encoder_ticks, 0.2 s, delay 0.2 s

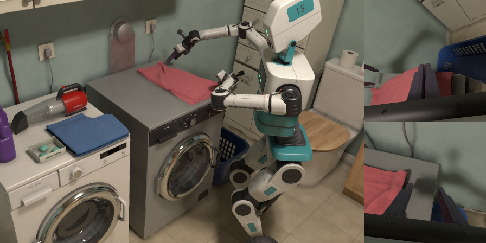R joints 108 66 -122 77 -112 53 -120, 607 -597 892, 49 -38 -79, -62 -79 0, 60. L joints 78 -13 -100 93 36 -36 1, 300 -354 883, 13 -84 -53, -70 30 -65, 4. Torso joints 302. Base. Camera 508 1673 1937, 0 -83 -56, -100 -5 8
3281,2797,654,2919,772,2650,685,60,2933,1898,905,3106,2461,1642,2057,4,302,0,0,2048

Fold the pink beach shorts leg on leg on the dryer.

3270,2798,671,2917,768,2655,683,60,2939,1902,907,3112,2467,1643,2054,0,303,0,0,2048
